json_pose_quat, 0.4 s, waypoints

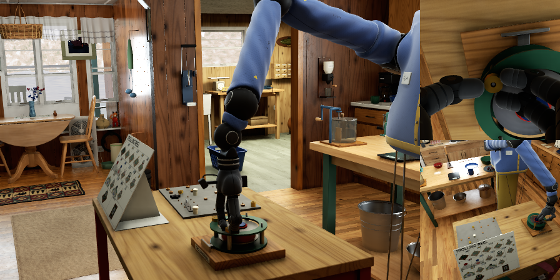R 795 173 932, 0 5 -100, 4 -100 -5, 15, tips 0 -18 158, 15 21 161, -15 17 159. Base. Camera 1013 1394 1396, -13 -98 -17, -99 14 -3
{"arm": {"position": [0.795, 0.173, 0.932], "rotation": [0.023, -1.000, -0.021, 0.001], "gripper": 0.015, "thumb": [0.000, -0.018, 0.158], "index": [0.015, 0.021, 0.161], "middle": [-0.015, 0.017, 0.159]}, "base": [0.000, 0.000, 0.000]}

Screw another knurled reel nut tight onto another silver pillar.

{"arm": {"position": [0.793, 0.172, 0.932], "rotation": [0.021, -0.916, -0.401, 0.010], "gripper": 0.009, "thumb": [0.000, -0.014, 0.159], "index": [0.015, 0.020, 0.160], "middle": [-0.015, 0.013, 0.160]}}
